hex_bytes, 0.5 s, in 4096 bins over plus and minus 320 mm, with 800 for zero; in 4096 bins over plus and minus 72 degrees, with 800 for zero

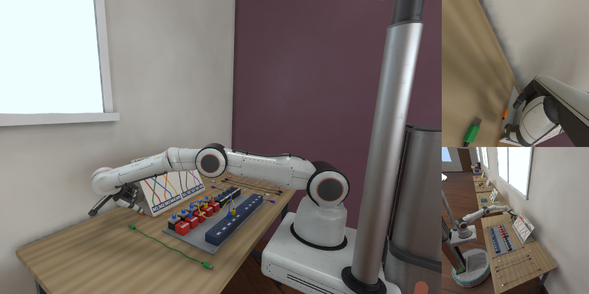R -394 481 929, 49 75 44, -67 1 74, 26, tips 21 33 177, 22 99 178, 9 62 105, -14 57 94, -30 55 85. Base. Camera 533, 0 19 98, 100 -2 0

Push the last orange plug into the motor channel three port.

8438478B6800800800D06800800800800800800800800800800800800800800800800800800
